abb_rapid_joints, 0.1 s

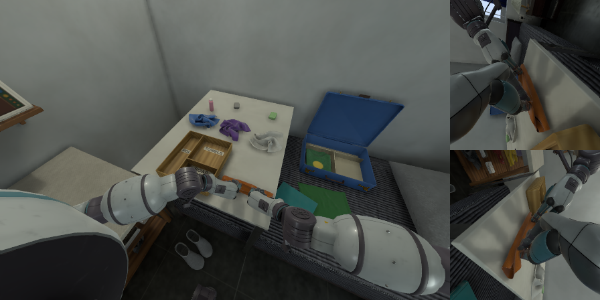R joints 79 48 -105 130 -7 -45 14, 508 -11 47, 71 -2 -70, 2 100 -1, 0, tips 21 52 153, 32 66 156, 7 58 153. L joints 17 51 -31 132 36 -39 -55, 504 129 52, 70 -1 -71, 1 100 -1, 0, tips 20 -48 154, 27 -64 155, 6 -61 154. Torso joints 503. Base. Head 22 49. Camera 173 29 690, 61 25 -75, 37 -93 0
T_ROB_R: MoveAbsJ [78.6,48.5,-105.4,130.5,-6.7,-45.4,14.4], vmax, fine, tool0;
T_ROB_R: g_MoveTo 0.0;
T_ROB_R: Set_thumb [21.1,51.7,153.2];
T_ROB_R: Set_index [32.1,66.0,155.7];
T_ROB_R: Set_middle [6.7,57.7,152.8];
T_ROB_L: MoveAbsJ [16.7,51.1,-31.5,132.0,36.5,-39.2,-54.8], vmax, fine, tool0;
T_ROB_L: g_MoveTo 0.0;
T_ROB_L: Set_thumb [19.6,-47.6,154.3];
T_ROB_L: Set_index [27.2,-64.4,155.2];
T_ROB_L: Set_middle [6.3,-60.9,154.5];
Set_torso [503.3];
Set_base [0.0,0.0,0.0];
Set_head [21.9,48.7];

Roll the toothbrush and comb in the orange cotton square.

T_ROB_R: MoveAbsJ [77.2,48.6,-105.0,130.6,-9.7,-46.0,14.5], vmax, fine, tool0;
T_ROB_R: Set_thumb [24.0,75.1,143.7];
T_ROB_R: Set_index [29.1,47.0,147.6];
T_ROB_R: Set_middle [6.9,52.8,150.0];
T_ROB_L: MoveAbsJ [15.4,50.8,-31.1,132.1,34.4,-37.8,-55.3], vmax, fine, tool0;
T_ROB_L: Set_thumb [24.2,-76.4,143.6];
T_ROB_L: Set_index [28.4,-44.6,147.6];
T_ROB_L: Set_middle [6.9,-52.3,149.7];
Set_base [0.1,0.0,0.0];
